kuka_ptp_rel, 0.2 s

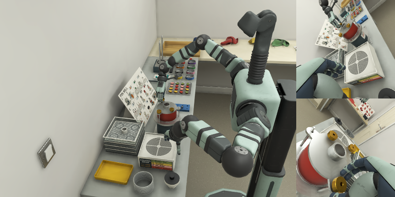R joints 122 38 11 79 -10 -50 -100, 525 -293 214, 0 0 -100, 15 99 0, 36, tips 12 15 105, 20 63 105, 5 64 105, -9 34 55. L joints 134 73 54 133 48 -12 -85, 386 200 294, 0 0 -100, -50 87 0, 81, tips 13 11 103, 18 -89 104, 3 -90 105, -11 -90 102. Torso joints 818. Base. Camera 290 1048 1118, 20 -81 -55, -98 -20 -5

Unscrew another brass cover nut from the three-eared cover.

R: PTP_REL {A1 6.25, A2 5.49, A3 1.32, A4 12.57, A5 9.14, A6 21.03, A7 13.14}
R: GRIP(36.1)
L: PTP_REL {A1 -0.04, A2 -0.05, A3 0.00, A4 -0.04, A5 -0.04, A6 0.01, A7 0.00}
